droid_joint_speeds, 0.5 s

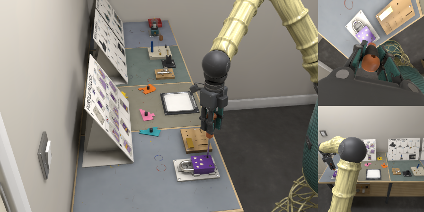R joints 146 13 55 108 -37 -65 107, 582 92 189, -1 3 -100, -68 -73 -2, 31. Torso joints 478. Base. Camera 679 1081 930, 7 -83 -56, -100 -8 -1

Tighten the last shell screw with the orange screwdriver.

[0.08, -0.04, -0.07, -0.02, 0.10, 0.03, 0.37, 0.81, 0.000, 0.000, 0.000, 0.000]
